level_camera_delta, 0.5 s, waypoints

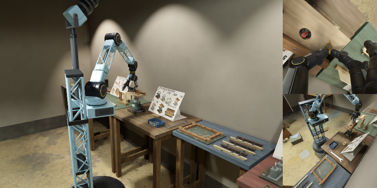R -110 474 2204, -6 100 2, -94 -6 32, 5, tips 0 -16 175, 30 94 176, 0 12 177, -30 106 171. Base. Camera 1564, 0 23 97, 100 1 0

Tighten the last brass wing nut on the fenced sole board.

R500500500500499500516t500488501i500500500m500505499r500500500 B500500500
